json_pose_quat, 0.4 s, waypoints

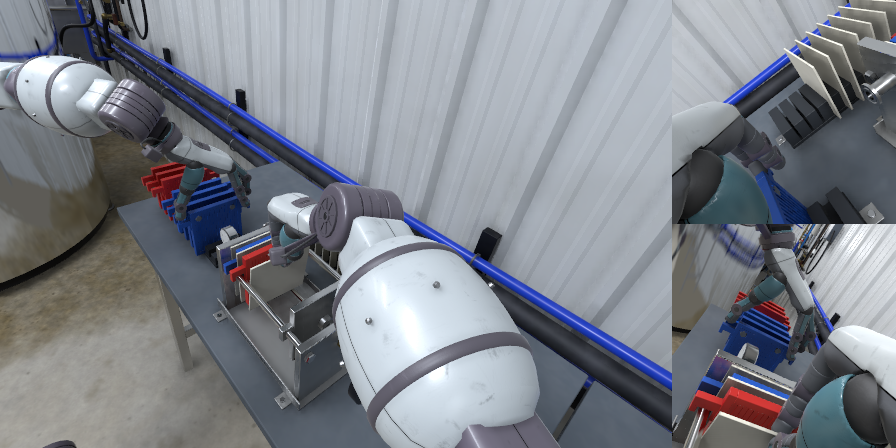R 609 -37 168, 3 26 -96, 22 94 26, 0, tips 22 48 153, 25 67 155, 9 56 79. L 609 219 130, 1 0 -100, -99 13 -1, 119, tips 22 20 148, 29 -122 156, 6 -124 154. Base. Camera 323 -443 605, 57 57 -59, 74 -66 9
{"right": {"position": [0.609, -0.037, 0.168], "rotation": [0.001, 0.112, 0.985, 0.134], "gripper": 0.000, "thumb": [0.022, 0.048, 0.153], "index": [0.025, 0.067, 0.155], "middle": [0.009, 0.056, 0.079]}, "left": {"position": [0.609, 0.219, 0.130], "rotation": [0.004, -0.659, 0.752, -0.004], "gripper": 0.119, "thumb": [0.022, 0.020, 0.148], "index": [0.029, -0.122, 0.156], "middle": [0.006, -0.124, 0.154]}, "base": [0.000, 0.000, 0.000]}

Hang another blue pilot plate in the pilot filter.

{"right": {"position": [0.609, -0.037, 0.170], "rotation": [0.003, 0.104, 0.984, 0.145], "thumb": [0.022, 0.047, 0.153], "index": [0.025, 0.069, 0.155], "middle": [0.009, 0.055, 0.079]}, "left": {"position": [0.609, 0.218, 0.130], "rotation": [0.003, -0.657, 0.754, -0.001], "gripper": 0.110, "thumb": [0.021, 0.009, 0.152], "index": [0.029, -0.120, 0.154], "middle": [0.006, -0.126, 0.154]}}
